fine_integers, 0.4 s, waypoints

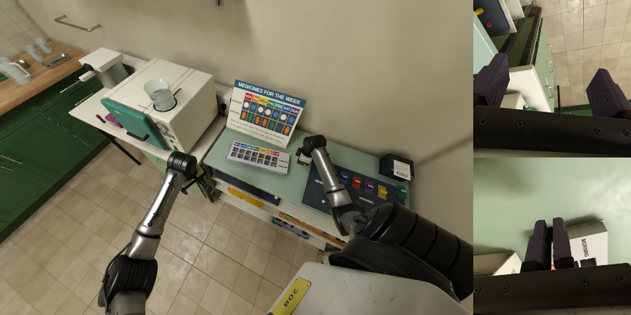R 279 -583 957, 0 0 -100, -40 92 0, 7. L 512 -76 1077, 0 0 -100, 0 100 0, 94. Base. Camera 209 -45 1715, 37 -34 -87, -67 -74 0
27921,-58312,95656,6447,-30708,55,704,51216,-7594,107678,-3,31408,11,9400,0,0,0

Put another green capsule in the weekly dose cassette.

41750,-53928,95673,7951,-30411,56,0,51213,-7582,107655,-3,31416,1,9400,0,0,0
